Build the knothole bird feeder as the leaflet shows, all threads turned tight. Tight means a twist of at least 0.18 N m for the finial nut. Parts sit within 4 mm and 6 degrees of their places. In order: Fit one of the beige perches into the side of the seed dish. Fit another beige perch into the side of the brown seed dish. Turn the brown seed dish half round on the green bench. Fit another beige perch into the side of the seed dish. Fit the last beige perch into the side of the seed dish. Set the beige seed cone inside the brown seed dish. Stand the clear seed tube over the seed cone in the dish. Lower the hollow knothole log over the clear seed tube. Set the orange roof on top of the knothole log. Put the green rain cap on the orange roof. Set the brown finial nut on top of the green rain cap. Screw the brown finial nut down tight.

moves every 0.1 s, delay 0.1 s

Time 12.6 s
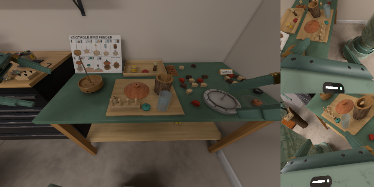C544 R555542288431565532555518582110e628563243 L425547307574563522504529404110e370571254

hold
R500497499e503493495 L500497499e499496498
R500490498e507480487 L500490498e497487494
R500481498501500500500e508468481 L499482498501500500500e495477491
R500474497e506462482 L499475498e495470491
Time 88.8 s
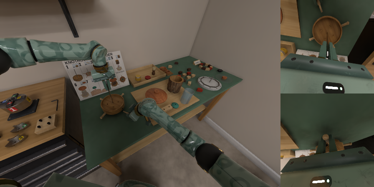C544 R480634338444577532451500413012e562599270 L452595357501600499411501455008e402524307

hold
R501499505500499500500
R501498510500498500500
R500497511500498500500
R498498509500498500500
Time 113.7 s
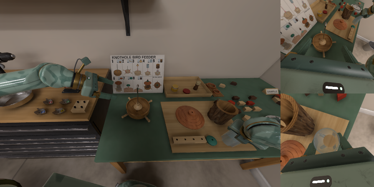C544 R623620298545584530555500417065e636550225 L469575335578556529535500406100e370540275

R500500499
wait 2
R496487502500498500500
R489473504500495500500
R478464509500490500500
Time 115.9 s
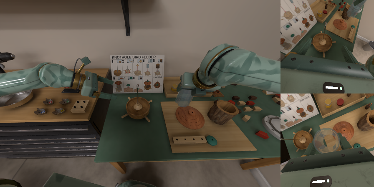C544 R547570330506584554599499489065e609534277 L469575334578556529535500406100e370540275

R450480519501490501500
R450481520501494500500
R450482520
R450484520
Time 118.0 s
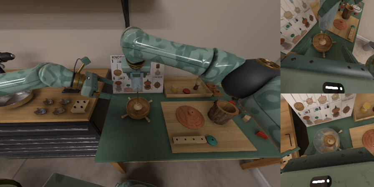C544 R497572351499584554600500502065e564536295 L469575334578556529535500406100e370540275

R500539499
R500540499
R500540499
R500540499
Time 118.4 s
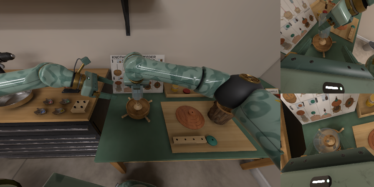C544 R497589351499584554600500502065e564546295 L469575334578556529535500406100e370540275

R501539500
R500534500
R500528499
R500516499
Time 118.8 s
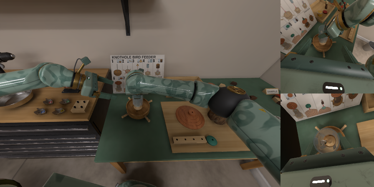C544 R497603351499584554600500502065e564553295 L469575334578556529535500406100e370540275

hold
hold
R500499499
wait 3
R500502499
R501506499
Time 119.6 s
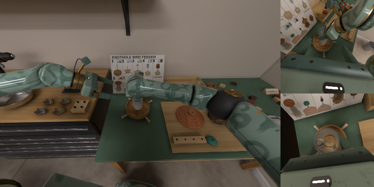C544 R497606351499584554600500502065e564555294 L469575334578556529535500406100e370540275

R501507499
R501507499
R500506499
R500506499
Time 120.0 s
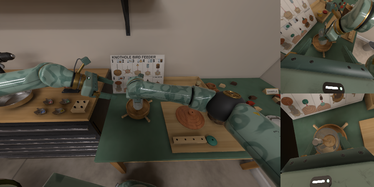C544 R497609351499584554600500502065e564557294 L469575334578556529535500406100e370540275

hold
R500501500
hold
hold
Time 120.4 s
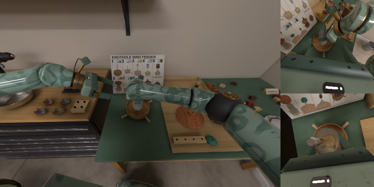C544 R497610351499584554600500502065e564558294 L469575334578556529535500406100e370540275

R500499499500500500520
hold
hold
hold
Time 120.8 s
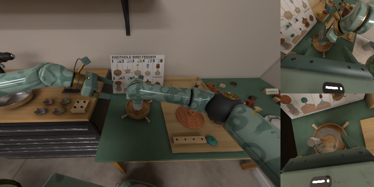C544 R497610351499584554600500502085e564558294 L469575334578556529535500406100e370540275

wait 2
R500491491
R501481481
R505476476
R511475477
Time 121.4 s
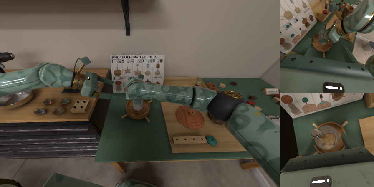C544 R497605346499584554600500502085e567554294 L469575334578556529535500406100e370540275

R525477480500500500500
R540480484500500500503
R551485486e550494488
R555489487500500500505
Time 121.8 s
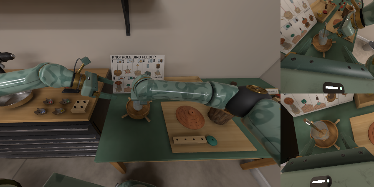C544 R506597339499584555600500502088e578550293 L469575334578556529535500406100e370540275

R556494487500501500500
R557496488500502500504
R558497490501506499500
R559498491502511499505
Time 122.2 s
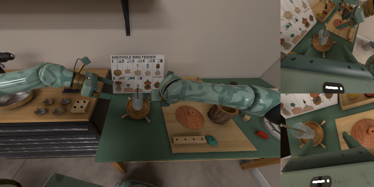C544 R529594334499583555600501501097e599549284 L469575334578556529535500406100e370540275

R559499491503514500500
R559501491504514500505
R559502491504514499500
R559503492503515498503
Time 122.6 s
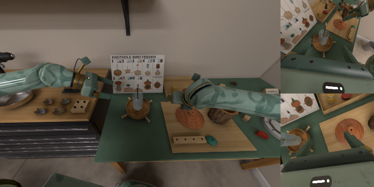C544 R553594330508581558599501484107e615549271 L469575334578556529535500406100e370540275

R559503493503515498500
R559505493504514498500
R559506492504514498500
R559507492504515498500
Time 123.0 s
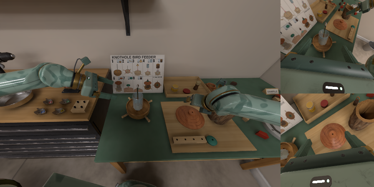C544 R577595327522577559594500465110e626549256 L469575334578556529535500406100e370540275

R558509494504515498500
R557512495503514498500
R553516496503514498500
R549519498503513497500
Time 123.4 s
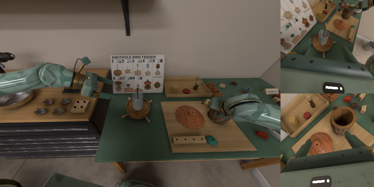C544 R602600325536574557584500446110e633550243 L469575334578556529535500406100e370540275

R537519500503510497500
R524516501502507498500
R511509501501504499500
R503503500
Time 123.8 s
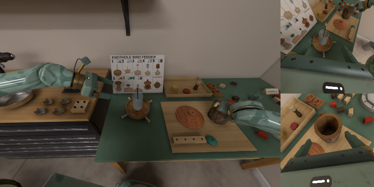C544 R618607324547570554575500434110e634552238 L469575334578556529535500406100e370540275

hold
hold
hold
R505508505
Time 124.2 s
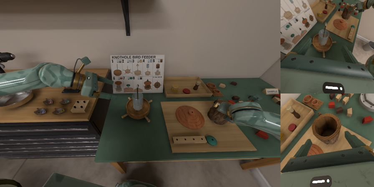C544 R618608324548570553574500433110e634553238 L469575334578556529535500406100e370540275

R510516511
R512520513499501501500
R512517513
R511512511
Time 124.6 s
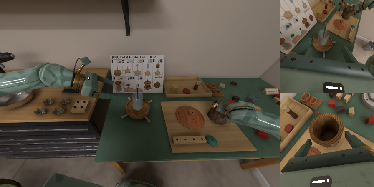C544 R623615329548571552574500432110e632555241 L469575334578556529535500406100e370540275

R509508509
R508505509
R508504509
R508503509
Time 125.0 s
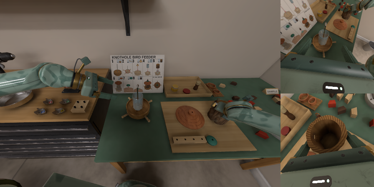C544 R627618333548571552574500432110e631556243 L469575334578556529535500406100e370540275

R507502507
R504501504
hold
hold
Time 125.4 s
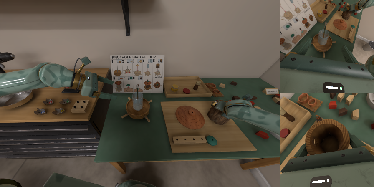C544 R629619336548571552574500432110e631557245 L469575334578556529535500406100e370540275

R499499500500500500460
R500499500500500500460
R500500500500500500490
R500500499500500500490
R500500499500500500490
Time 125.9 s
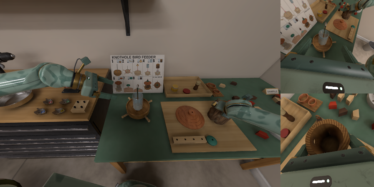C544 R629619336548571552574500432106e631557245 L469575334578556529535500406100e370540275

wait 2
R495487500500496500500
R489474502500492500500
R477463504500485500500e506483492
R465460505500479500500e505482493
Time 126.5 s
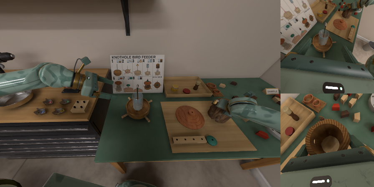C544 R626613336544571555579500438106e631555243 L469575334578556529535500406100e370540275

R457462506501477500500e504485495
R453465507501476500500
R450469507500476500500
R449469507500476500500 L500499500
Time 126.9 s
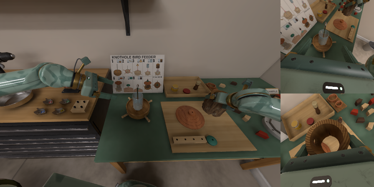C544 R608598339523570567595500468106e633549241 L469575334578556529535500406100e370540275

R447471506501476500500
R447471506501475500500
R447473505500475500500
R447473505500476500500
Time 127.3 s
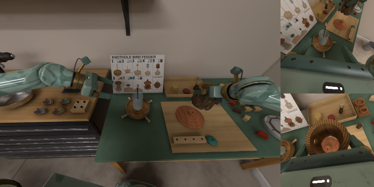C544 R584585342496570571600500507106e632544247 L469575334578556529535500406100e370540275

R446474505501476500500
R446475505501476500500
R446475504500476501500e487488524
R446476503500476501500e484488526
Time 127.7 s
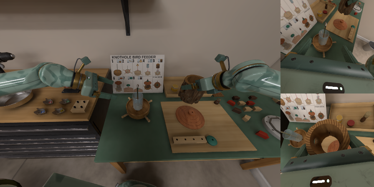C544 R564576344474570567593500536106e628542254 L469575334578556529535500406100e370540275

R446477503500476500500e482489527
R446478503501477500500
R446479503501480500500
R447479503500485500500
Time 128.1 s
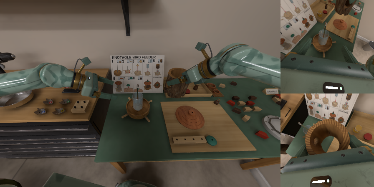C544 R541568346454570554576500565106e621538265 L469576335578556529535500406100e370540275

R448480503500492500500
R448481504501497501500
R448482505501499501500
R448485505e462483524
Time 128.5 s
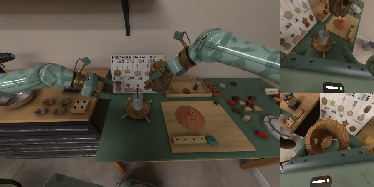C544 R520560348448570549568500573106e608534278 L469576335578556529535500406100e370540275

R449490506
R453496505
R463502503
R475506502
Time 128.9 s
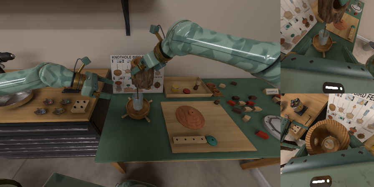C544 R497557350448570549568500573106e589528289 L469575335578556529535500406100e370540275

R488505501
hold
hold
hold
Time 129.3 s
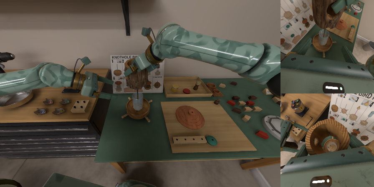C544 R494559351447570549568500573106e586529290 L469575335578556529535500406100e370540275

hold
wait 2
R501509499500500499500
R502520499500500497500
R501529500
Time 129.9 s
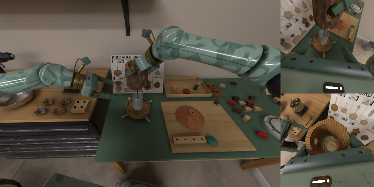C544 R495563351449571549568499573106e586531290 L469575335578556529535500406100e370540275

R500531500
R500534499
R501533499
R501534499
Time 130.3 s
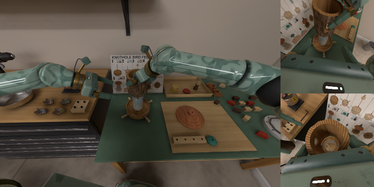C544 R494575351449571549568498573106e586537291 L469575335578556529535500406100e370540275

R500534499
R500534499
R501533499
R501533499
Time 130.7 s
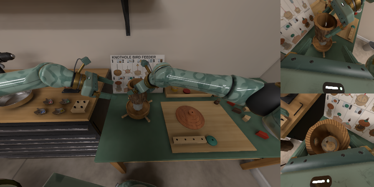C544 R495590351449571549568498573106e586546290 L469575335578556529535500406100e370540275

R500533499
R500529499
R500522499
R501512499
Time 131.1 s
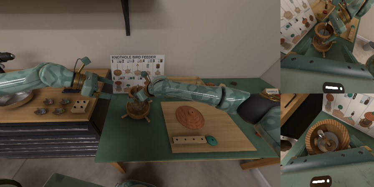C544 R495603351449571549568498573106e585555290 L469575335578556529535500406100e370540275

hold
hold
R500498499
hold
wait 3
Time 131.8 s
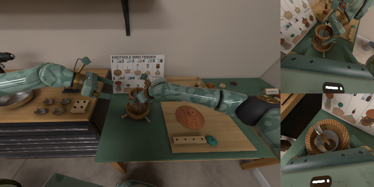C544 R495605351449571549568498573106e585557289 L469575335578556529535500406100e370540275

R500502499500500501500
R499505499500500503500
R500507499
R500506499
R500505499
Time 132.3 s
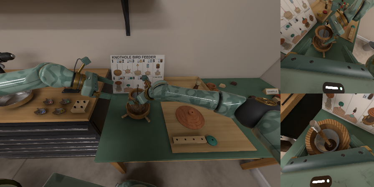C544 R494607351448570549568500573106e586559289 L469575335578556529535500406100e370540275

R500505499
hold
hold
hold
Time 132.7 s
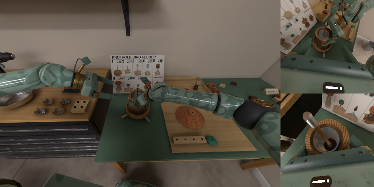C544 R494610351448570549568500573106e585560288 L469575335578556529535500406100e370540275

R500500500500500500510
hold
hold
hold
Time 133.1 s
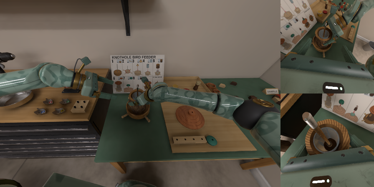C544 R494610351448570549568500573110e585560289 L469575335578556529535500406100e370540275

hold
R500499499
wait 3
R509496492
R517491484
R521484481
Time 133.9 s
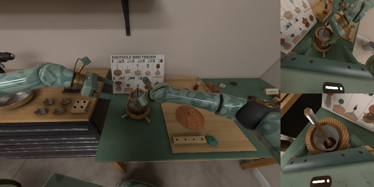C544 R497609349448570549568500573110e587560288 L469575335578556529535500406100e370540275

R519480482
R517476484
R517474486
R526475486
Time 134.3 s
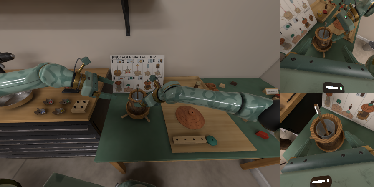C544 R504600342448570549568500573110e597556284 L469575335578556529535500406100e370540275

R536480485500500500494
R545487484
R551494484499501500491
R554500485499507499500
